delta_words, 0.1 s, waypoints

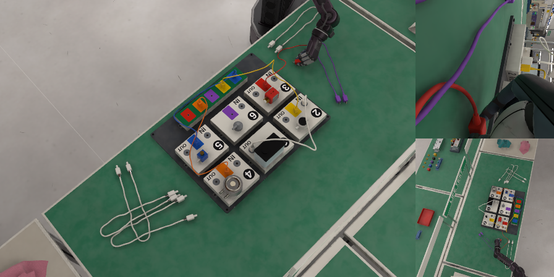R 286 1474 1056, -74 68 -5, 7 0 -100, 5, tips 13 26 104, 13 49 105, 5 37 60, -8 34 53, -18 33 48. Base. Camera 1486, -5 90 44, 100 5 0

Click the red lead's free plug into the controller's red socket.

R right 1 close 5t501512496i502488496m500500497r500500498l501500498 B500500500
